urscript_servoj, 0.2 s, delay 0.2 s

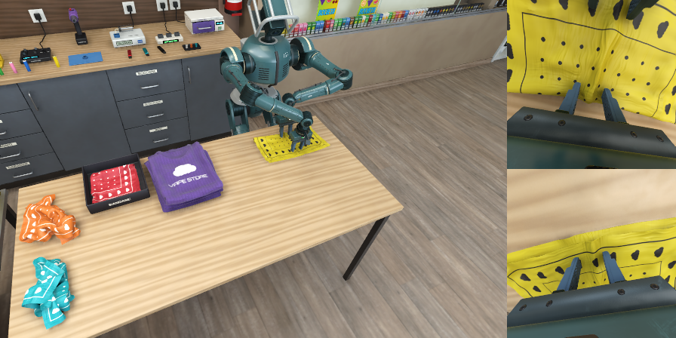R joints 95 7 -117 81 -74 67 69, 445 1 15, -10 -1 -99, -1 -100 1, 41. L joints 89 13 -111 117 73 -73 107, 318 3 15, 11 -1 -99, -1 -100 1, 41. Torso joints 355. Base. Camera 1424 -791 1102, -61 34 -72, 43 90 6
servoj([1.6552, 0.1207, -2.0449, 1.4170, -1.2975, 1.1713, 1.2018]) # right
rq_move(160) # right
servoj([1.5616, 0.2315, -1.9380, 2.0502, 1.2785, -1.2738, 1.8752]) # left
rq_move(161) # left
set_torso([0.355])
set_base([0.000, 0.000, 0.0000])

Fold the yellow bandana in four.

servoj([1.6546, 0.1236, -2.0464, 1.4200, -1.2991, 1.1692, 1.2019]) # right
rq_move(169) # right
servoj([1.5599, 0.2288, -1.9386, 2.0453, 1.2782, -1.2728, 1.8735]) # left
rq_move(170) # left
set_base([0.000, 0.000, -0.0001])
